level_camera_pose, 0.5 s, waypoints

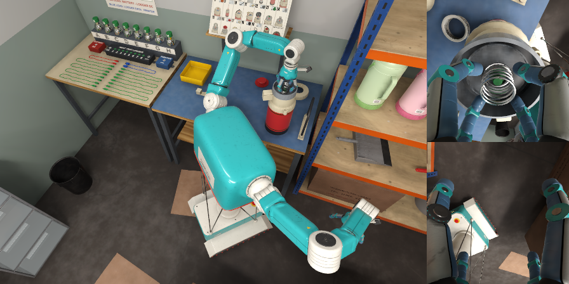R 500 1190 333, 1 100 -2, -76 0 -65, 126, tips 0 -72 124, 72 0 123, 0 73 123, -73 0 123. L 297 940 960, -1 100 0, 66 1 -75, 53, tips 0 33 123, 33 0 123, 0 -33 123, -34 0 123. Base. Camera 2019, -5 82 56, 100 6 0
R625797333501600498424500435126t500500500i500500500m500500500r500500500 L574735490499600500566501425053t500500500i500500500m500500500r500500500 B500500500

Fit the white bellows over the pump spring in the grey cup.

L576722499499600500564501423101t500523500i524500500m500476500r477500500
